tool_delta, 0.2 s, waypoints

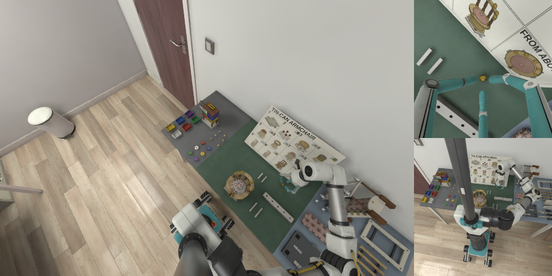R 466 924 158, 0 100 0, 85 0 -53, 26, tips 0 -20 200, 17 10 200, -16 10 200. Base. Camera 1772, 0 89 45, 100 1 0

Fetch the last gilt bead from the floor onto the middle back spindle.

R500500503500500500501t500500500i500500500m500500500 B500500500
